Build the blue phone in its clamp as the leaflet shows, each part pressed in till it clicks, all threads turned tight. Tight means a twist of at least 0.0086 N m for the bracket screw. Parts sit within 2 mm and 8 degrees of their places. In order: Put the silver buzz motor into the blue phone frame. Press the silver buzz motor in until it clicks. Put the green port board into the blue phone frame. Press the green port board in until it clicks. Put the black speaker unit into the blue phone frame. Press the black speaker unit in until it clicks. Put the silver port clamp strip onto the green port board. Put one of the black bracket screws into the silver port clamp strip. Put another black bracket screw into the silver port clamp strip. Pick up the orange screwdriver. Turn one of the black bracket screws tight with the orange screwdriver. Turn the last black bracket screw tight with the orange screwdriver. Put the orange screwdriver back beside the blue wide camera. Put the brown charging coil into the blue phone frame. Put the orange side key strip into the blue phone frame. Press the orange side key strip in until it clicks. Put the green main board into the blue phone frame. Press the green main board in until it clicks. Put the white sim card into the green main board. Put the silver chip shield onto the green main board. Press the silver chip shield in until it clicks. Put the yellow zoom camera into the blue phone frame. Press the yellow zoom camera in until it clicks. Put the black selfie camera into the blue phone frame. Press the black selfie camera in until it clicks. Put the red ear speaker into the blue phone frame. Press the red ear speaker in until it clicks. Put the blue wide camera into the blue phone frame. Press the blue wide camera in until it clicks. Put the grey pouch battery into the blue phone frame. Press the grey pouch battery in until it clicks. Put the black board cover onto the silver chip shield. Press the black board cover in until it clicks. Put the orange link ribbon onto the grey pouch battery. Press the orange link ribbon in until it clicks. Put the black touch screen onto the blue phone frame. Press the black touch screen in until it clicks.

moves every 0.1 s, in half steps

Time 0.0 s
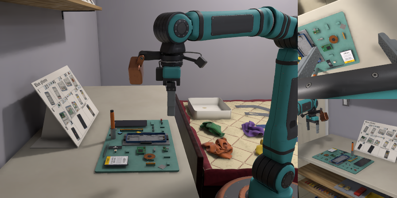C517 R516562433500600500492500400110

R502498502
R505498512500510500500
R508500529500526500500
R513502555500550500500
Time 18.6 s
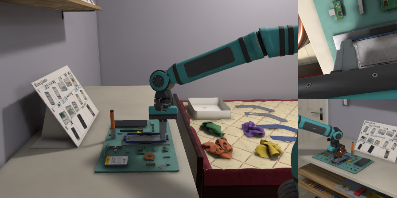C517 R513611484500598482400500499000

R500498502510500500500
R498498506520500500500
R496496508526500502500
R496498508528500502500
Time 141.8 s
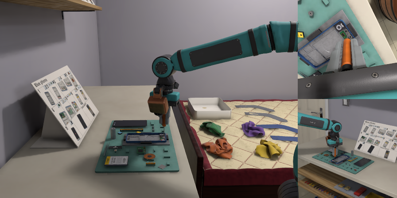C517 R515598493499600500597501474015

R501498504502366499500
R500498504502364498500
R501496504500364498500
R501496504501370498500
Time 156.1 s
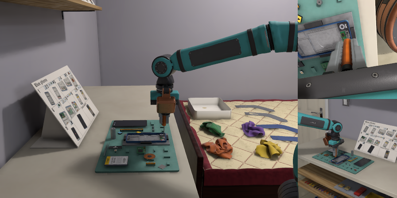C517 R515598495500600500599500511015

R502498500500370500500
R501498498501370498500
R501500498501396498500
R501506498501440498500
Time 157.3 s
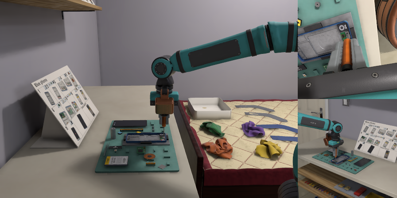C517 R515599495500600500599500485015

R504502497500634500500
R504502499500634500500
R503502498500634500500
R504502499500634500500
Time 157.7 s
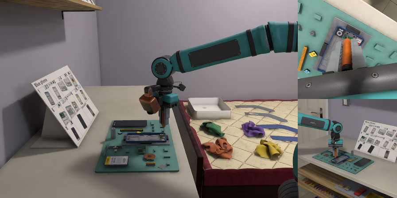C517 R515599495500600500566500425015

R503502500500634500500
R503502499500632500500
R502502498500632500500
R502502498500632500500
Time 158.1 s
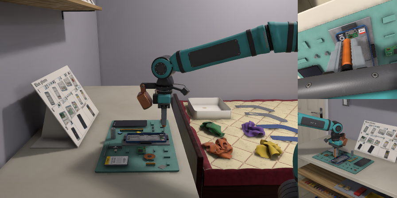C517 R515599495500600500492500400015

R504502497500634500500
R502500499500634500500
R502500499500634500500
R501500499501634499500
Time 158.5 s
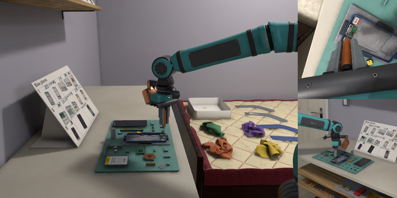C517 R515599495500600500417499444015

R503500499501634498500
R503500499500634500500
R504500499500632500500
R504500500500632500500
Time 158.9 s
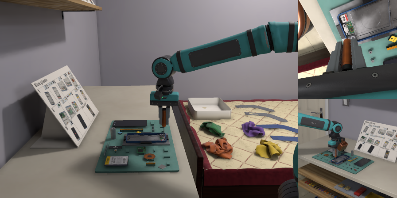C517 R515599495500600500401500511015

R502500500500632498500
R502500499499632498500
R502500499499632498500
R503500500499632499500
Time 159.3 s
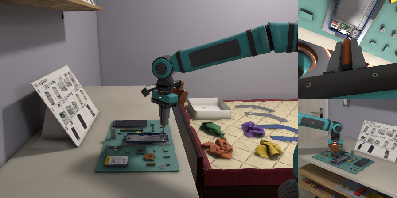C517 R515599495500600500447500585015

R503500499498632499500
R503500499498618499500
R502500498500578498500
hold
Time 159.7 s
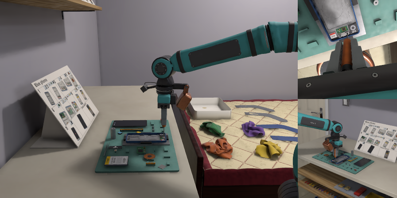C517 R515599495500600500510500599015

R504500499500510498500
hold
hold
R504496499
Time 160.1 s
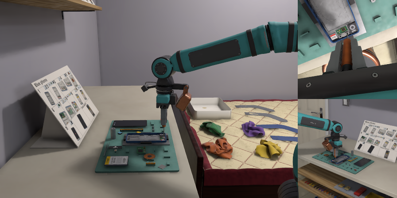C517 R515599495500600500520500598015

R504492499500492500500
R504492499500454500500
R502494498500412500500
R500496498500380500500
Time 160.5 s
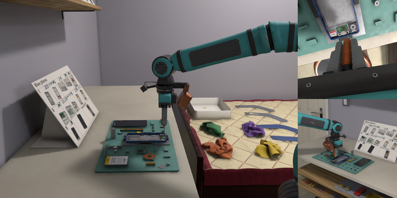C517 R515598495500600500497500600015

R500496498500372500500
R502496500500370500500
R503496499502370501500
R503498500502368501500
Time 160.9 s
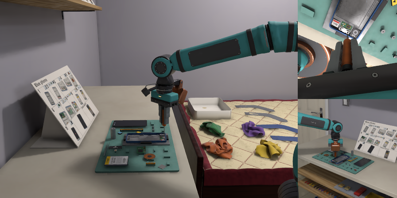C517 R515598495501600500427501568015

R501498499501368501500
R502498499500368500500
R502498499500370500500
R502498498500370502500
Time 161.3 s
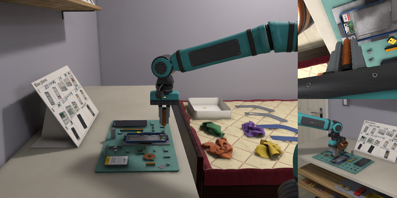C517 R515598495501600500400501495015

R502498498500370502500
R502496499500368502500
R502498501500368500500
R502498501500368500500
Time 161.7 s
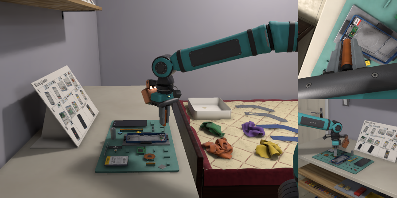C517 R515598495500600500434500425015

R502498499500370500500
R502496499500370500500
R502496499500368500500
R502498500500368500500
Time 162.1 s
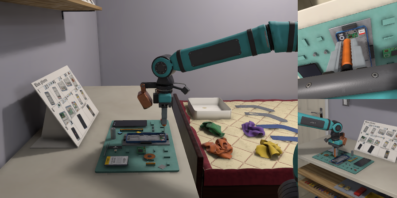C517 R515598495500600500498500400015

R502498500500368500500
R502498499500370500500
R503498499500370500500
R501498498500368500500
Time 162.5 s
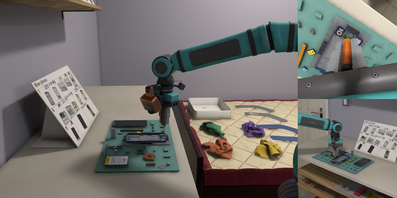C517 R515598495500600500577500436015

R502498499500368500500
R502498499500368500500
R502498499500370500500
R502498500500370500500
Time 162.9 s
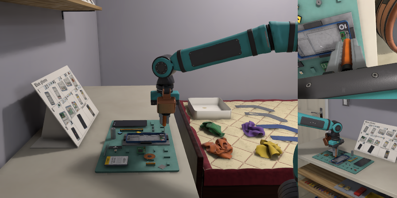C517 R515598495500600500600500501015

R500498500500368500500
R501498498501368498500
R501500498501396498500
R501506498501440498500
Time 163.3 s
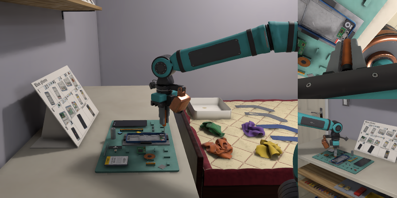C517 R515598495500600500569500572015

R502506499500506500500
R502504499501566502500
R502504499501608502500
R503504500500626500500
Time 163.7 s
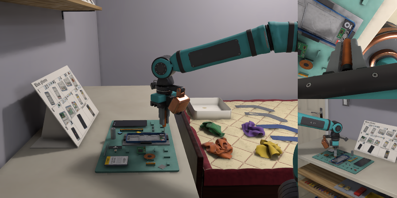C517 R515599495500600500574500568015

R503504500500632500500
R502504501500634500500
R504504501500634500500
R504504500500634500500
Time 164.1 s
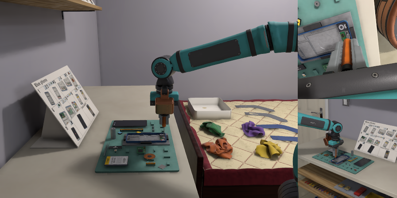C517 R515599494500600500599500486015

R504504501500634500500
R504504501502634499500
R503504501502634499500
R503504500501634499500
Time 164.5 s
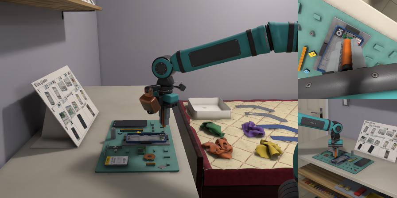C517 R515599495500600499558500419015

R503504500501634498500
R504504500501634498500
R504504499502634498500
R504502500502632498500
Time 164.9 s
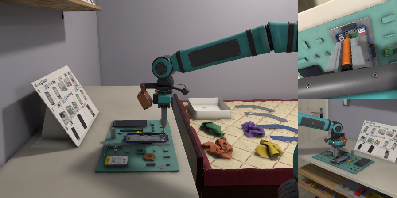C517 R515599495500600499482499402015

R504502499502632498500
R504502499499634498500
R504502500500634500500
R504502499500634500500
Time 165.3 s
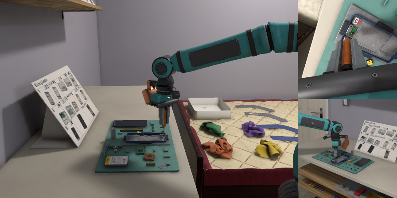C517 R515599495500600500423499436015

R503502499501634498500
R503502499499634497500
R502502498498634498500
R504502498500634498500
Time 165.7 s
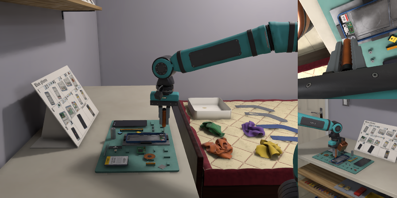C517 R515599495499600500402499520015

R504502499500634498500
R504502498499632498500
R504502499499632498500
R503502500499634499500
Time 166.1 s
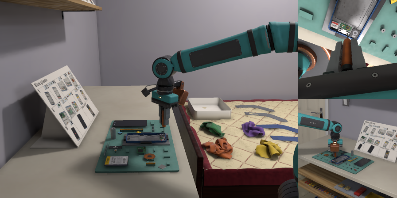C517 R515599495499600501446499584015

R503502499498634499500
R504502500499620497500
R504502499498580498500
R504502500498540498500
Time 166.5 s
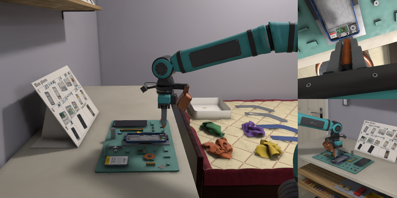C517 R515599495499600501513499599015

R504502499
hold
hold
R504496499
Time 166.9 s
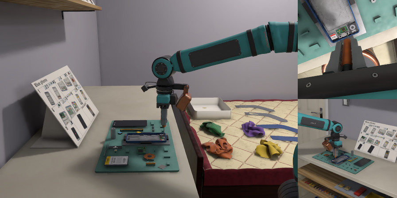C517 R515599495499600500518500598015

R504492499500494498500
R504492499500454498500
R502494498500408500500
R502496498500376500500
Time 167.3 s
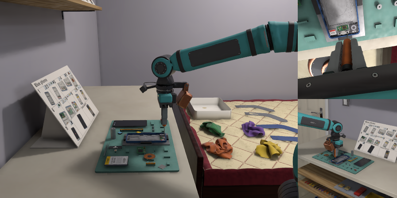C517 R515598495500600499485501599015

R502496498502366500500
R502496499502364500500
R501498498502362501500
R501498498500362500500
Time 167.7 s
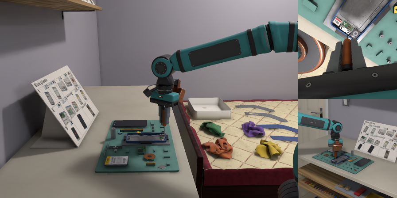C517 R515598495501600500417500556015

R502498499500362500500
R502498499500362500500
R502498499500364500500
R502498500500364500500
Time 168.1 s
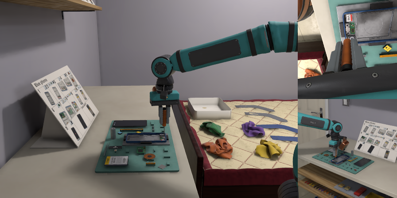C517 R515598495501600500403501476015

R502498500500366500500
R503496499499368502500
R503496499499370502500
R503496500499370501500
